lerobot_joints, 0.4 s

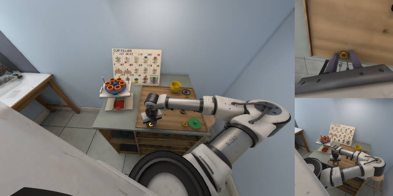R joints 42 98 -102 139 -93 76 53, 523 134 821, -1 0 -100, 68 -73 0, 37. Torso joints 610. Base. Camera 242 33 1400, 61 28 -74, 41 -91 0
{"j1.pos": 42.4, "j2.pos": 98.4, "j3.pos": -102.1, "j4.pos": 139.1, "j5.pos": -93.2, "j6.pos": 75.9, "j7.pos": 53.5, "grip.pos": 33, "t1.pos": 609.7, "forward.pos": 0.0, "left.pos": 0.0, "turn_left.pos": 0.0}

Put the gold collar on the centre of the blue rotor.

{"j1.pos": 42.4, "j2.pos": 98.4, "j3.pos": -102.1, "j4.pos": 139.1, "j5.pos": -93.3, "j6.pos": 75.9, "j7.pos": 53.5, "grip.pos": 15, "t1.pos": 609.7, "forward.pos": 0.0, "left.pos": 0.0, "turn_left.pos": 0.0}
